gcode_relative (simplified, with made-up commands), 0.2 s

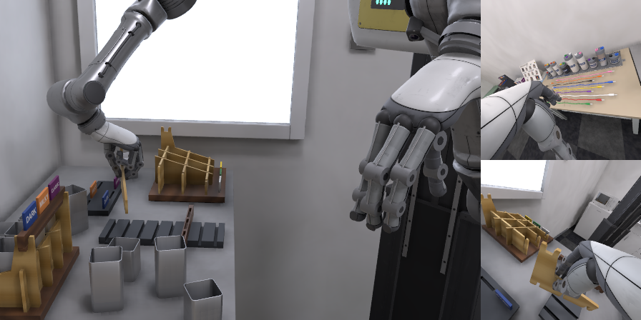R 335 -600 141, -9 -19 -98, -89 46 -1, 1, tips 17 42 135, 26 59 136, 6 60 135, -11 45 61. L 444 199 372, 0 0 -100, -100 0 0, 104, tips 9 10 133, 25 -112 135, 6 -113 135, -11 -113 131. Base. Camera 883 438 560, -63 -71 -31, -75 66 4

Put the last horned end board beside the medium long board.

T1 G91 G1 X-19.1 Y-6.9 Z7.3 A-0.3 B-0.2 C8.0 S0.4
T1 M100 (thumb) -0.8 -0.3 -0.9
